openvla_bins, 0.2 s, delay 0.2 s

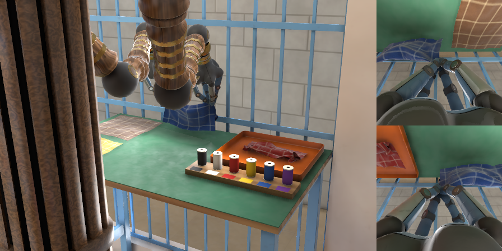R 91 -99 1707, 20 78 59, -27 -54 80, 4, tips 0 -6 181, 6 6 176, 0 18 173, -7 5 182. L -102 -133 1817, 20 78 59, -94 32 -10, 3, tips 0 10 182, 8 0 183, 0 -12 180, -7 0 183. Base. Camera 618, -2 -94 -33

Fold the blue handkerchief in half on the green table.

133 133 137 132 129 126 0 128 128 128 128 128 128 128 128 128 128 128 128 132 132 137 132 129 126 0 128 128 128 128 128 128 128 128 128 128 128 128 128 128 128
